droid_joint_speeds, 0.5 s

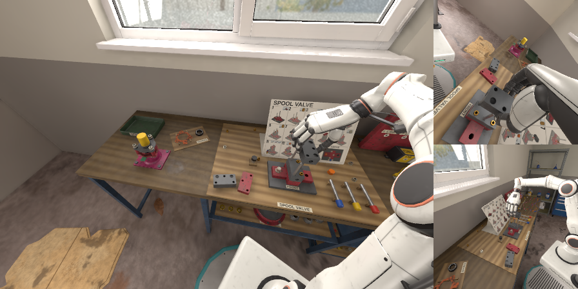R joints -1 20 80 -8 121 -158, 551 121 237, -1 1 -100, -45 89 1, 49, tips 22 31 176, 29 102 178, 6 102 178, -18 101 173, -39 98 155. Torso joints 471. Base. Camera 8 203 687, 56 40 -73, 58 -82 0

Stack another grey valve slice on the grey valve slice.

[0.00, 0.01, 0.08, 0.06, -0.12, 0.01, 0.75, 0.000, 0.000, 0.000, 0.000, 0.000, 0.000, 0.000, 0.000, 0.000, 0.000, 0.000, 0.000, 0.000, 0.000, 0.000, 0.000, 0.000, 0.000, 0.000]
